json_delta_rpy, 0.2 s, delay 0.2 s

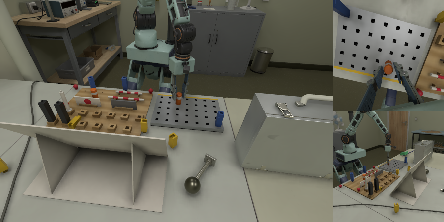R 358 286 74, 1 0 -100, 62 -78 1, 38. Base. Camera 1054 395 533, -76 -18 -63, -26 97 3

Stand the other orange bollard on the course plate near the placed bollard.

{"arm": {"position": {"x": 3.0, "y": -15.3, "z": 31.3}, "rotation": {"roll": 0.0, "pitch": -0.1, "yaw": -1.9}}}
